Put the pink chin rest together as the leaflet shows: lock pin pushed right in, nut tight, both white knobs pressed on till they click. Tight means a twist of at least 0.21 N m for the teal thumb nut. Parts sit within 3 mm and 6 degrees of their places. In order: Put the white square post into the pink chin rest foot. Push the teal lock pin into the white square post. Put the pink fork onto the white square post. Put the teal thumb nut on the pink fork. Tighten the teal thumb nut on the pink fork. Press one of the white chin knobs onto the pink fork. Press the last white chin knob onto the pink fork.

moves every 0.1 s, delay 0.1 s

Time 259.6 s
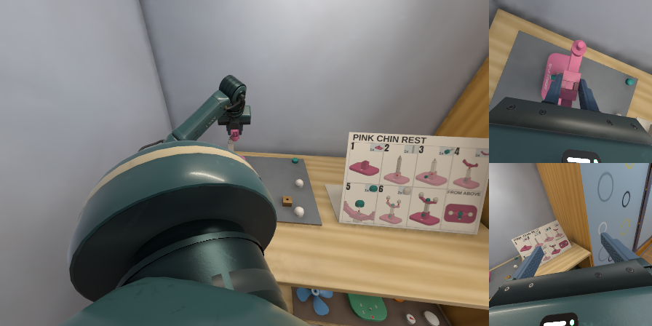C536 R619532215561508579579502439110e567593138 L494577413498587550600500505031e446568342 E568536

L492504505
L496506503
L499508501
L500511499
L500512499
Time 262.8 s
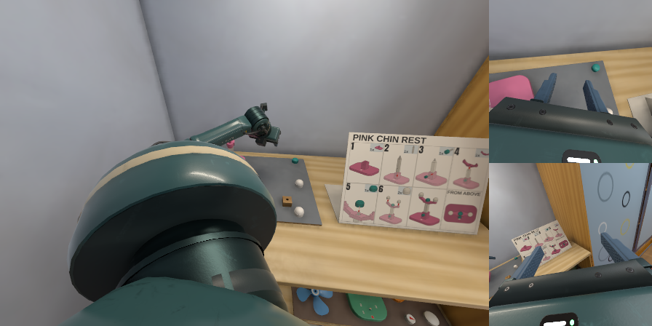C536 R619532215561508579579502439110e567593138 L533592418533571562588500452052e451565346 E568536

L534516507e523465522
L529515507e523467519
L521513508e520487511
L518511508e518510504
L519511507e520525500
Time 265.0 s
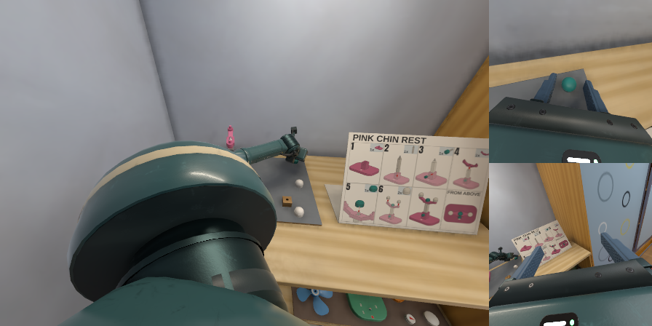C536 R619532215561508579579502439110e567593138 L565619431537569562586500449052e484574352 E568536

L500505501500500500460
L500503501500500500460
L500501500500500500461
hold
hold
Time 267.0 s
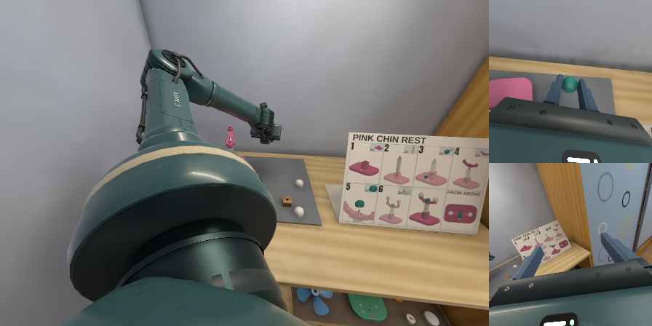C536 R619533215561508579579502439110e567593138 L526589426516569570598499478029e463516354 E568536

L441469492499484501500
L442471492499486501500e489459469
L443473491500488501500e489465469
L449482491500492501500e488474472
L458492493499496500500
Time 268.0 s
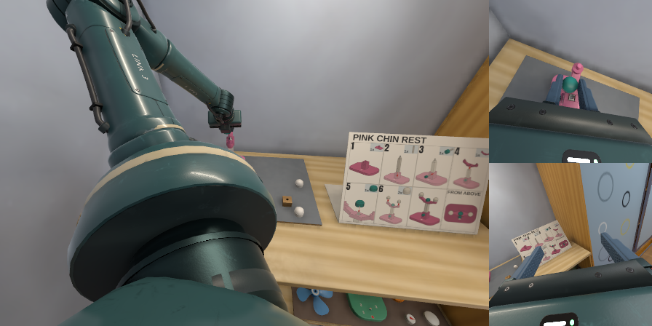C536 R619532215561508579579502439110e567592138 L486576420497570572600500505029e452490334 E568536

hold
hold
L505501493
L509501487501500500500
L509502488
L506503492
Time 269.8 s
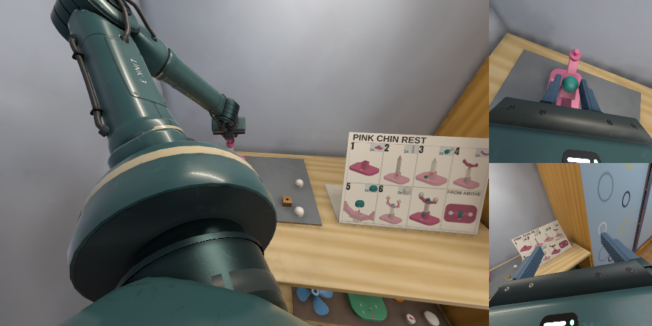C536 R619532215561508579579502439110e567592138 L490580415496569572600500505035e450493336 E568536

L499500500499500500500
L499501500493500500500e512489499
L499500499486500500500
L500499499483500499500e514490500
L501499499481500498500e495507503
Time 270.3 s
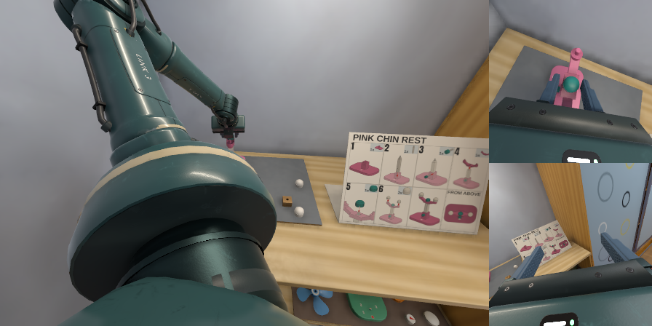C536 R619532215561508579579502439110e567593138 L489580415496576565600501505041e455489336 E568536

L501501498480500498500e485520508
L501502497476500499500
L501502496472500499500
L502501496471501498500
L502501497475501498500
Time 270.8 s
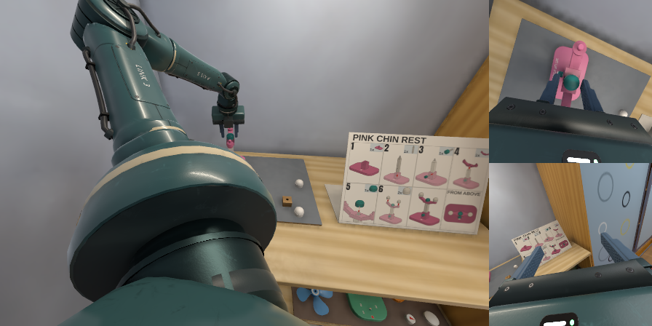C536 R619532215561508579579502439110e567593138 L489580414498595530600500506041e451498341 E568536

L501501498482500499500
L500501499489500500500
L499501500494500500500
hold
hold
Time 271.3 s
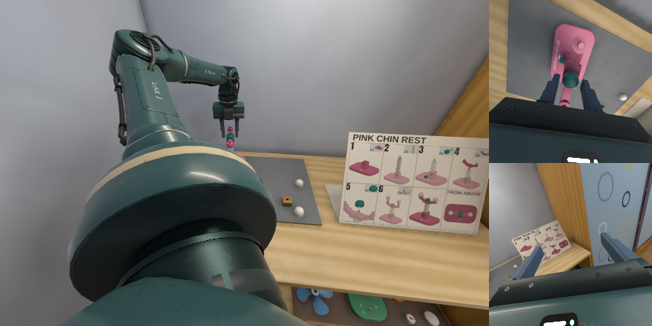C536 R619532215561508579579502439110e567593138 L490580413500600502600500505041e455508348 E568536

hold
L500500500500479500496
L500501499500458500500
L500501499500449500500
L500501499500448500500
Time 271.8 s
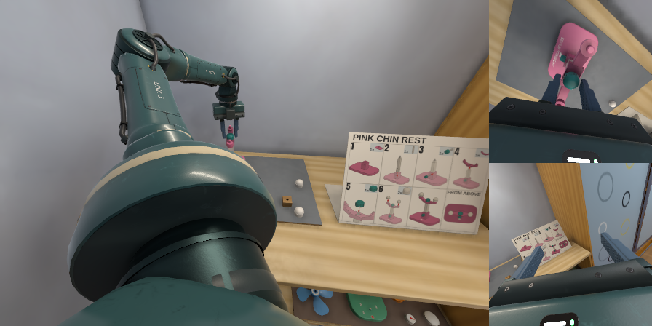C536 R619532215561508579579502439110e567593138 L490581413500600501594499533037e456507348 E568536

L500500500500448500500
L500500500500448501500e507493499
L500500500500448501500
L500500500500448500500
L499500500501448500500
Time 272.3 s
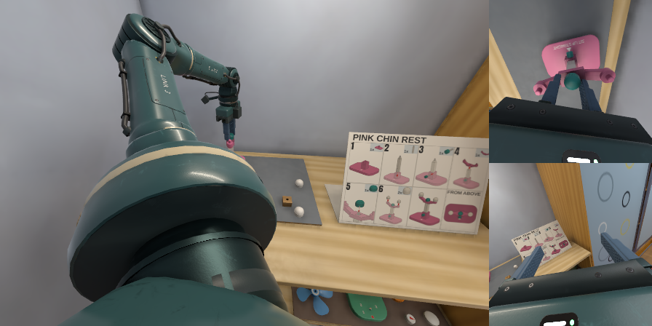C536 R619532215561508579579502439110e567592138 L490581413500600501529499596037e460503348 E568536

L499500500500447500500
L500500500500448500500
L500500501500455500463
L500500500500493500500
L500500500500535500500
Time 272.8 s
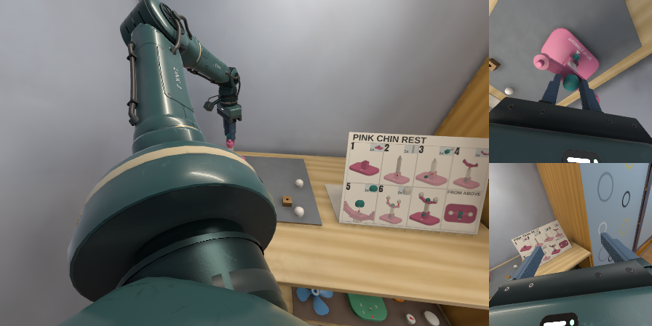C536 R619532215561508579579502439110e567592138 L490581413500600501443499582033e466498347 E568536

L500500500500557499500
L501500499500561499500
L501500499500561500500
L501500499499561500500
L501500499499561500500
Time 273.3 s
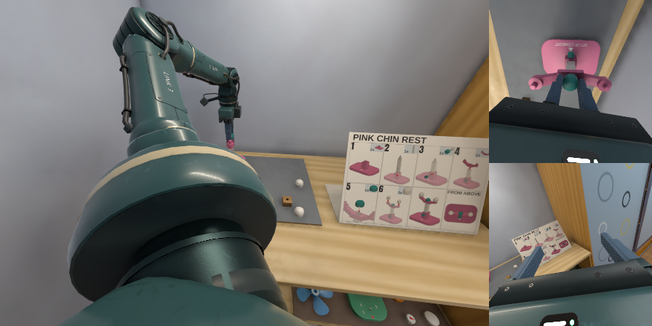C536 R619532215561508579579502439110e567592138 L490581413500600502526498597028e460502347 E568536

L501500499499561500500
L500500499499561500500
L500500499499562500500
L500500498499561500500
L500500498499560500500
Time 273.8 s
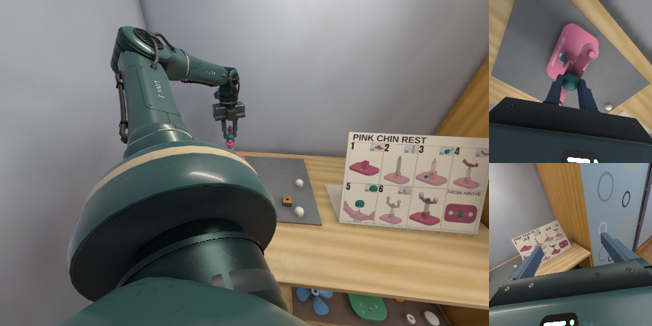C536 R619532215561508579579502439110e567592137 L490581413500600501598500521028e455508348 E568536

L500500498499561500500
L500500498499562500500
L500500498499562500500
L500500499499561500500
L500500499499560500500
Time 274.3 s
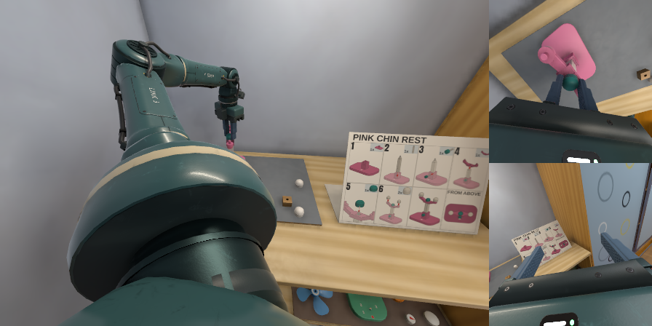C536 R619532215561508579579502439110e567592138 L490581413500600502563501423028e453512348 E568536

L500500499499561500500
L500500499499561500500
L500500499499562500500
L500500499499561501500
L500500499499561501500
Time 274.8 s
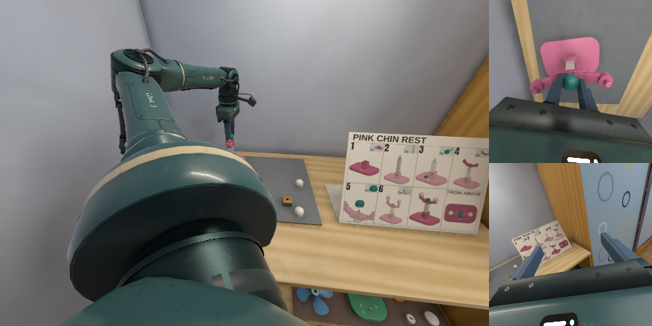C536 R619532215561508579579502439110e567592138 L490581413500600502471502404028e451515349 E568536

L500500499499560500500e497509501
L500500499499561500500
L500500500499562501500
L500500500500557501500
L500500500500537500500
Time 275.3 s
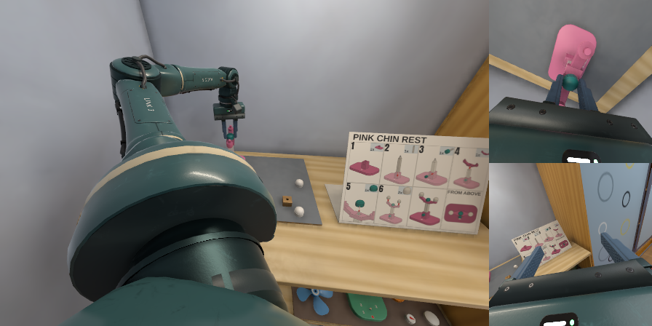C536 R619532215561508579579502439110e567592138 L490581413500600501400500493028e450519349 E568536

hold
L500500500500503500500
hold
hold
L500500500500475500510
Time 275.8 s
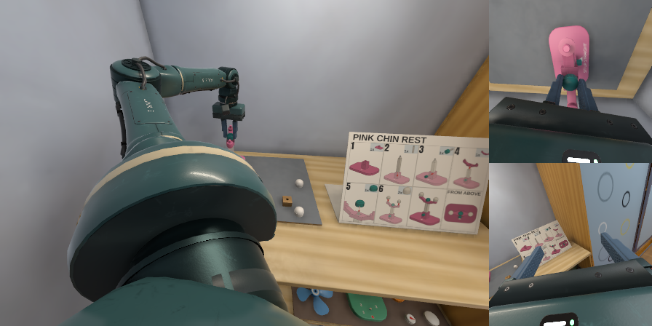C536 R619532215561508579579502439110e567592138 L490581413500600501403500526028e449519349 E568536

L500500500500450500509
L500500500500439500500
L500499500500438499500
L500500500500438499500e501498501
L500500500500438500500
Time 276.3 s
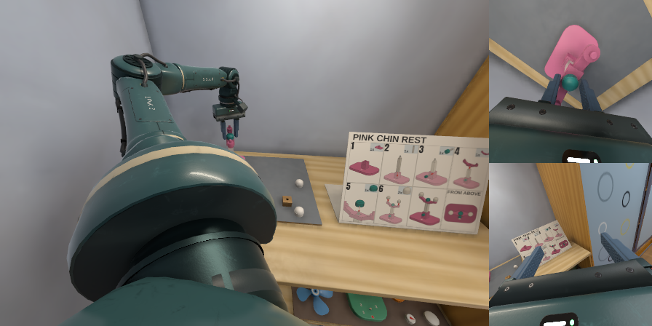C536 R619532215561508579579502439110e567592138 L490581413500600501413500450037e450517349 E568536

L500500500500438500500
L500500500500438500500
L500500500501438500500
L500500500501438500500
L500500500500439499500
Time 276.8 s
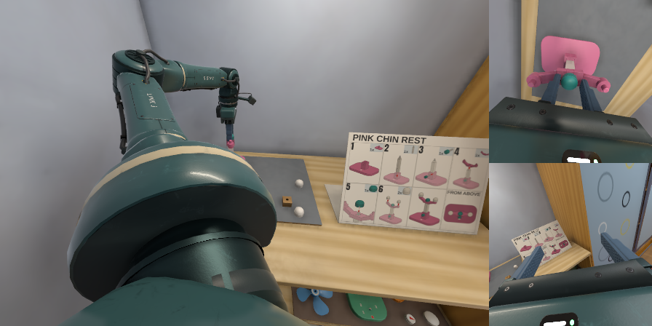C536 R619532215561508579579502439110e567593138 L490582413500600501507501400037e451515349 E568536

L500500500500438499500
L500500500500438500500
L500500500500437500500
L500500500500438500500e504494499
L499500500500438500500
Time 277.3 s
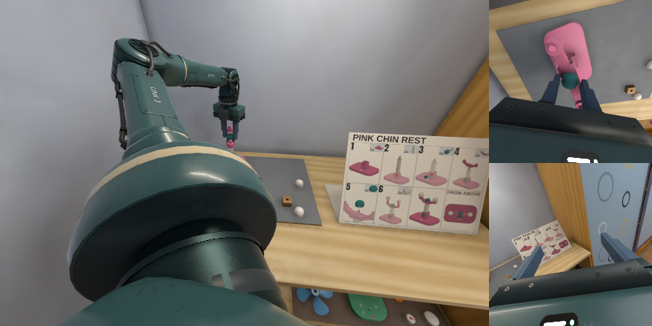C536 R619532215561508579579502439110e567593138 L490582413500600501592500462037e454511349 E568536

L500500500500438500500
L500500500500438500500
L500500500500438500500
L500500500500438500500
L500500500500439500500
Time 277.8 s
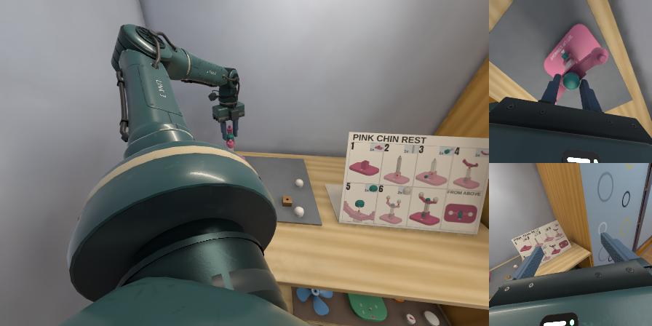C536 R619532215561508579579502439110e567592138 L490582413500600501575499566037e457506348 E568536

L500500499500438500500
L499500500500438500500e510490499
L499500500500446500463
L499500500500487500500
L500500500500533500500
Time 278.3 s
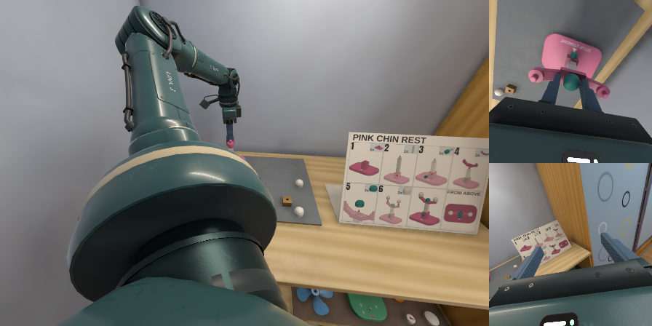C536 R619532215561508579579502439110e567592138 L490582413500600501478499598033e462500347 E568536

L501500500500557500500
L501500500500563500500
L501500499500562500500
L501500499500562500500
L501500499499562500500
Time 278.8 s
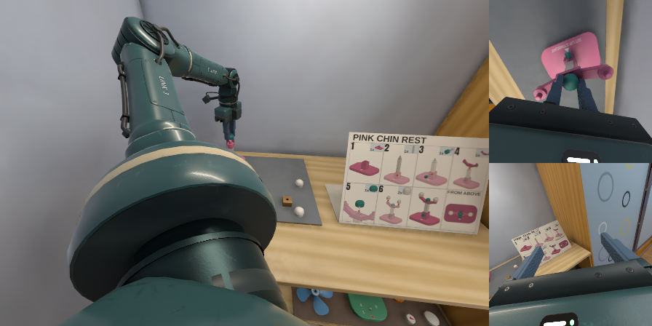C536 R619532215561508579579502439110e567593138 L490582413500600501559499580027e458505348 E568536

L501500499499563500500
L500500499499562500500
L500500499499562499500
L500500499499562499500
L501500499499562500500
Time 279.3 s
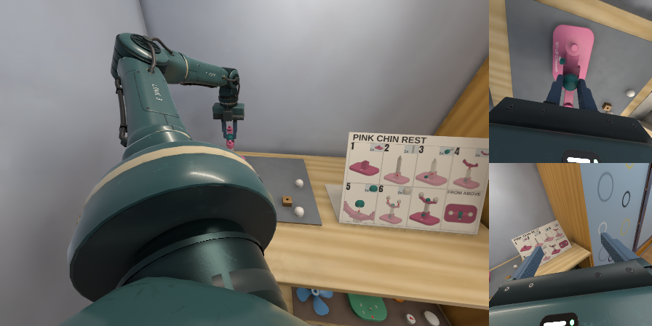C536 R619532215561508579579502439110e567593138 L490582413499600501598501483027e454510348 E568536

L501500499499562500500
L501500499499562500500
L501500499499562499500
L501500499499562500500
L500500499499562500500
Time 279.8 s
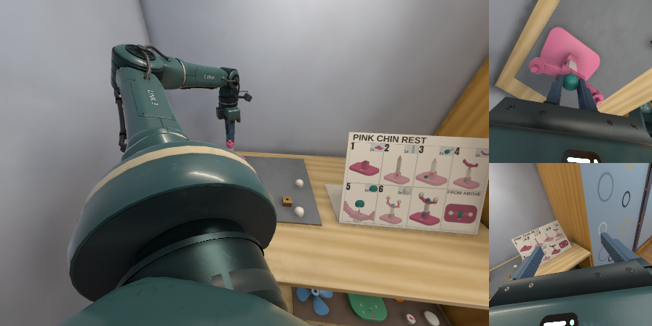C536 R619532215561508579579502439110e567593138 L490582413500600502528502404027e452514349 E568536

L500500499499563500500
L500499499498562500500
L500499499499562501500e497511502
L500499500499562501500
L500500500500562501500
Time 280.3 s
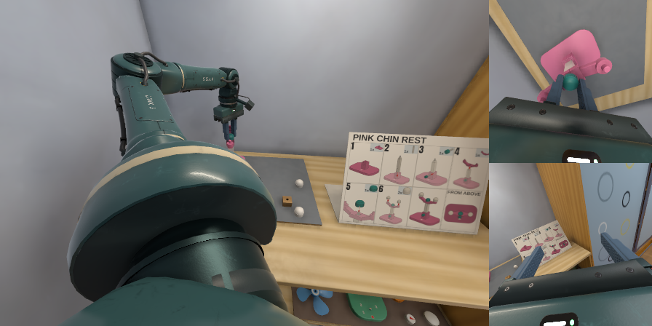C536 R619532215561508579579502439110e567593138 L490582413500600501434501425027e450517349 E568536

L500500500500562500500
L500500500500557500500
L500499500500537500500
L500499500500515500500
hold
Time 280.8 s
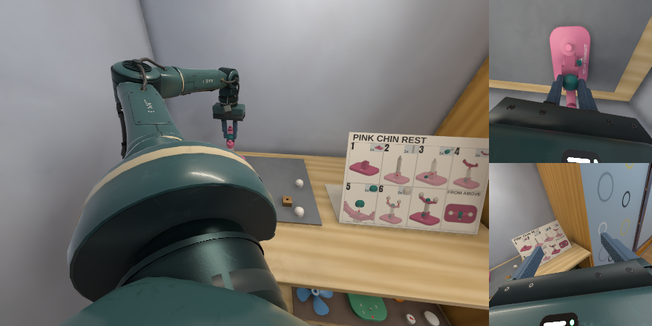C536 R619532215561508579579502439110e567592138 L490582413500600501403500523027e450520349 E568536

hold
hold
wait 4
L500499500500475500510
L500499500500451500500
L500499500500439500500
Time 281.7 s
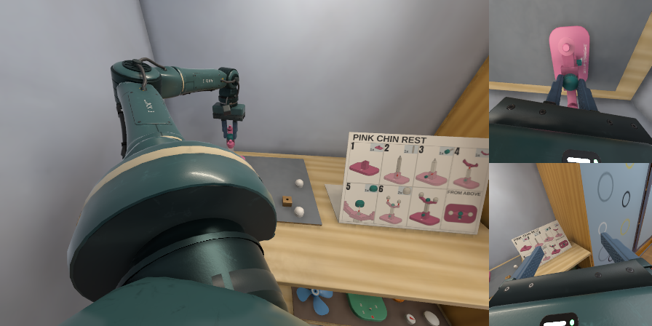C536 R619532215561508579579502439110e567592138 L490582413500600501401500514027e450519349 E568536

L500500500500438499500
L500500500501438499500
L500500500500438500500
L500500499500438500500e501497500
L500501500500438500500
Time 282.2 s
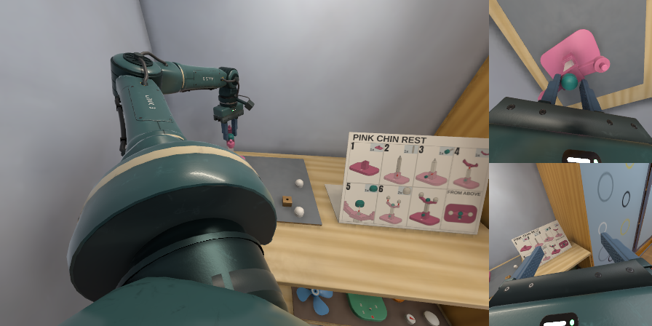C536 R619532215561508579579502439110e567592138 L490581413500600501443501418037e451516349 E568536

L500500500501439500500
L500500500500438500500
L500500500500438499500
L499500500500438500500
L500500500500438500500
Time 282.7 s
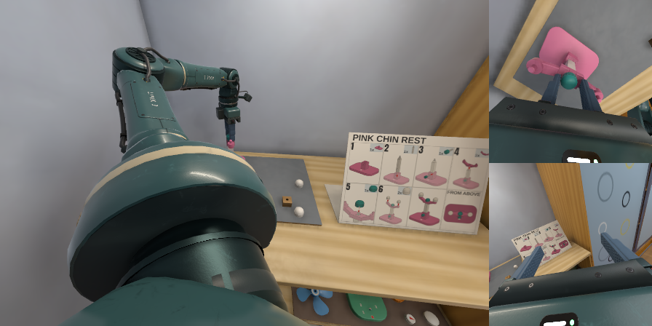C536 R619533215561508579579502439110e567593138 L490582413500600501548501412037e452514349 E568536

L500500500500438500500
L500500500501437500500
L500500500501438500500
L500500500500439500500e505493499
L500500500500438500500
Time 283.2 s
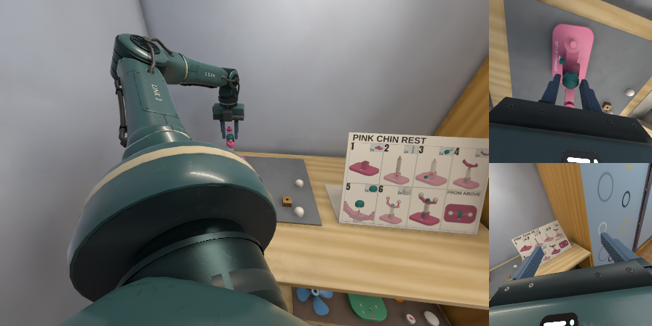C536 R619532215561508579579502439110e567593138 L490582413500600501600500505037e455509348 E568536

L500500500500437500500
L500500500500438500500
L499500500500438500500
L500500500500438500500
L500500500500438500500
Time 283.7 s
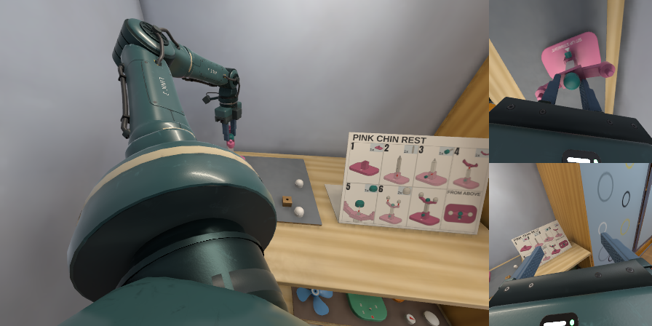C536 R619532215561508579579502439110e567593138 L490582413500600501540499592037e459504348 E568536

L500500500500446500463
L499500500500488500500
L500500499500533500500e489508500
L500500499500557500500
L501500500500563500500
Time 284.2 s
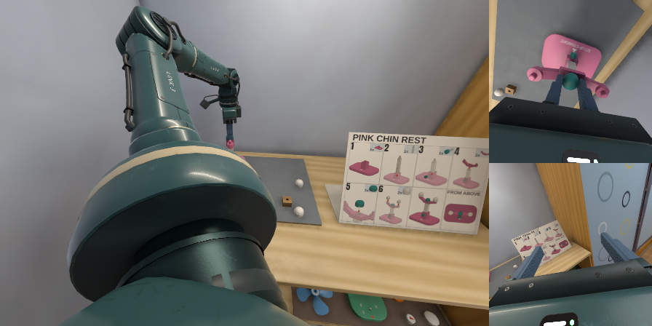C536 R619532215561508579579502439110e567593138 L490582413500600501496499600029e461502348 E568536

L501500500500563500500
L501500500499562500500
L500500499499561500500
L500500499499562500500
L500500499499562500500
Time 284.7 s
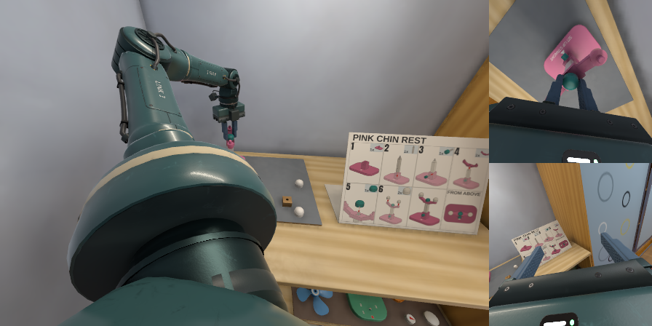C536 R619532215561508579579502439110e567593138 L490582413499600501588500547029e456508348 E568536

L500500500499562500500
L500500500499562500500
L501500499499562499500
L501500499499562499500
L501499499499562500500
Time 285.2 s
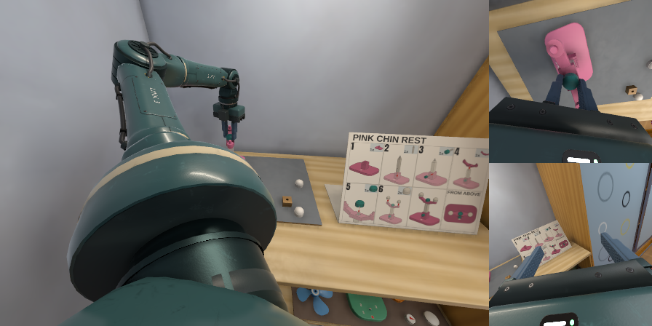C536 R619532215561508579579502439110e567593138 L489582413499600501582501442029e453512349 E568536

L501499499499562500500
L501500499499562499500
L501500499498562499500
L501500499498562500500
L500500499499562500500e497509501
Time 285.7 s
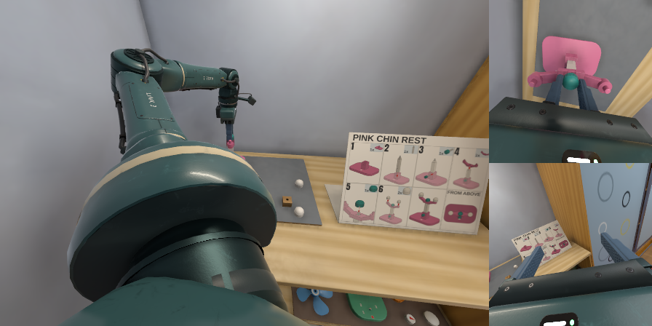C536 R619532215561508579579502439110e567593138 L490582413500600502484502401029e451515349 E568536

L500500499499562500500
L500500499499562501500
L500499499499562501500
L500499499499563501500
L500499499499559501500
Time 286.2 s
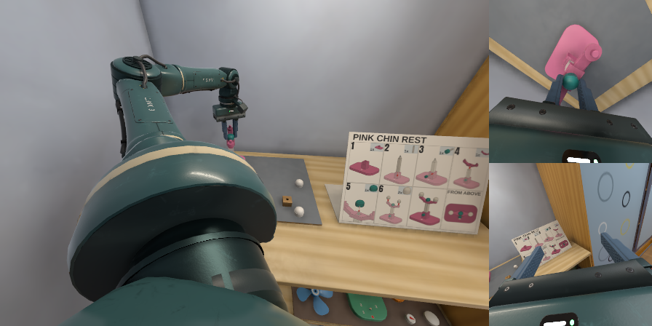C536 R619532215561508579579502439110e567592138 L490582413500600501404501470029e450518349 E568536

L500500500500537500500
L499500500500514500500
hold
hold
hold
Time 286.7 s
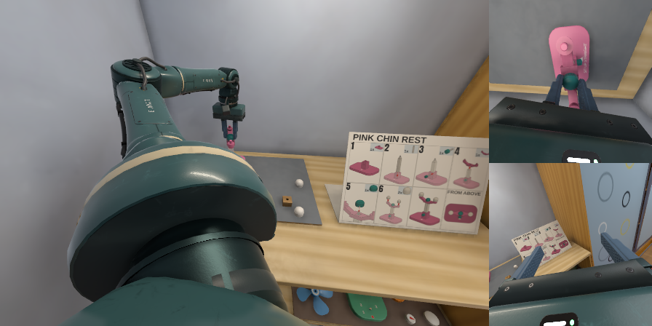C536 R619532215561508579579502439110e567592138 L490582413500600501403500526029e450519349 E568536

L500499500
L500499500500487500510
L500499500500463500508
L500500500500445500500
L500500500500439500500e500498499
L500500500500438499500
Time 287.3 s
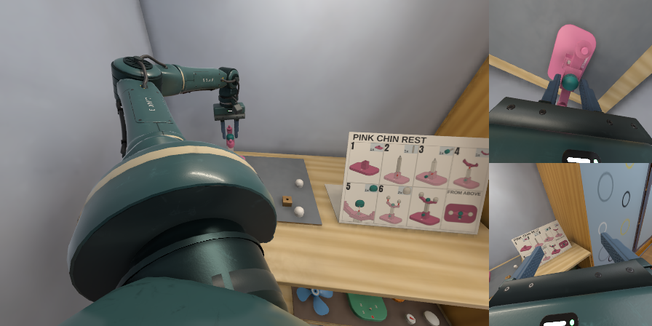C536 R619532215561508579579502439110e567592138 L490582413500600501402500481037e450518349 E568536

L500500500500438499500
L500500500500438500500
L500500499500438500500
L500500500500438500500
L500500500501438500500
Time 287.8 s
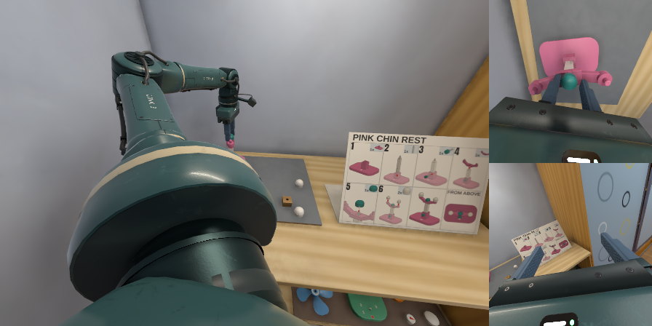C536 R619532215561508579579502439110e567593138 L490582413500600501484501401037e451516349 E568536

L500500500500438500500e502495499
L500500500500438500500
L500500500500438500500
L500501500500438500500
L500500499500438500500
